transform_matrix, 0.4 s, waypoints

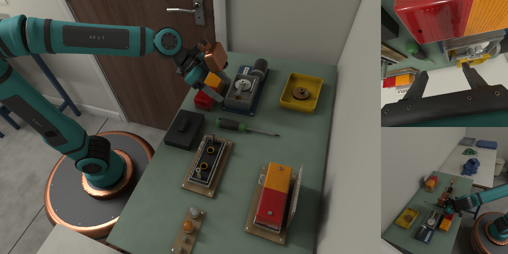R 635 85 97, 73 -18 -66, 24 97 -1, 76. Camera 702 -528 693, -20 60 -78, 98 14 -14
matrix: -0.638 0.235 0.733 0.635 0.149 0.972 -0.182 0.085 -0.756 -0.006 -0.655 0.097; gripper: 0.076

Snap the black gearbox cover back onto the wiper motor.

matrix: -0.634 0.248 0.732 0.512 0.159 0.969 -0.190 -0.019 -0.756 -0.004 -0.654 0.076
